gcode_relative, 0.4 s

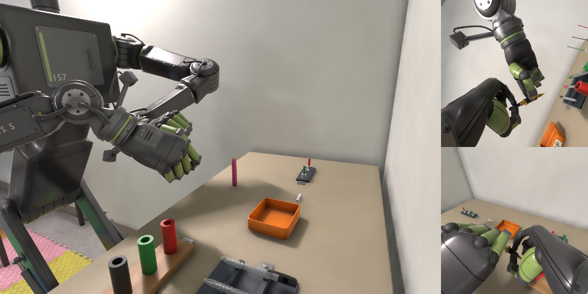R 479 -55 903, -8 55 -83, 99 14 -1, 0, tips 18 35 106, 21 55 108, 6 45 63, -10 43 56, -22 41 51. L 481 -20 936, 86 11 -50, -49 47 -74, 0, tips 17 -37 107, 19 -53 109, 7 -46 63, -10 -44 55, -22 -42 51. Base. Camera 786 -435 1087, -47 84 -27, 88 48 -4

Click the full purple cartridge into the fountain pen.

T1 G91 G1 X0.0 Y-0.4 Z0.6
T2 G91 G1 X1.0 Y1.2 Z-0.2 A0.0 B0.0 C0.0 S18.5
T2 M100 (thumb) -0.2 16.1 -0.2
T2 M100 (index) -1.6 -15.9 -1.0
T2 M100 (middle) 0.0 1.0 5.9
T2 M100 (ring) 0.1 2.5 3.9
T2 M100 (little) 0.6 2.0 4.7
